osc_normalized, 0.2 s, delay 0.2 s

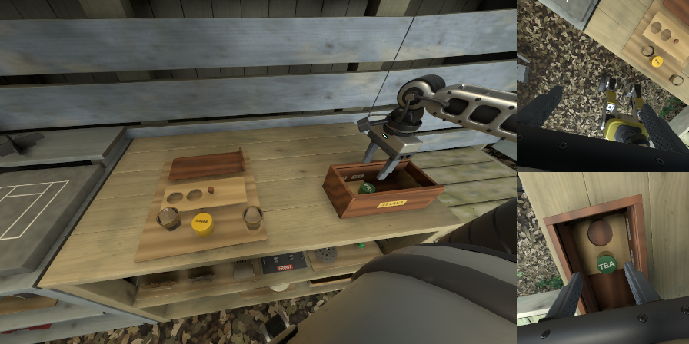R 284 -514 153, 0 -1 -100, 94 -33 0, 60. L 361 258 506, 0 0 -100, 0 -100 0, 110. Base. Head -28 44. Camera 112 -39 495, 63 -34 -70, -47 -88 0

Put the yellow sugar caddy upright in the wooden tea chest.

[0.079, 0.271, 0.008, 0.000, 0.000, 0.000, -0.49, 0.000, 0.000, 0.000, 0.000, 0.000, 0.000, -1.00, 0.000, 0.000, 0.000, 0.000, 0.000]
